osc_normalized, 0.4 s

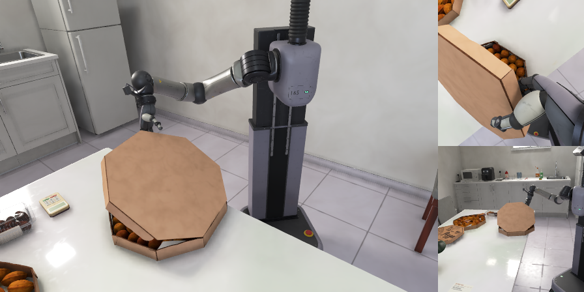R 239 -530 210, 77 50 -39, -15 -45 -88, 60, tips 13 3 104, 18 76 105, 3 75 106, -11 76 102. Camera 1108 -412 642, -87 9 -49, 12 99 -4

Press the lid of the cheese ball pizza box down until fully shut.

[-0.022, -0.134, -0.437, 0.149, 0.216, -0.333, -0.50, 0.000, 0.000, 0.000, 0.000, 0.000, 0.000, 0.000, 0.000, 0.000, 0.000, 0.000, 0.000]
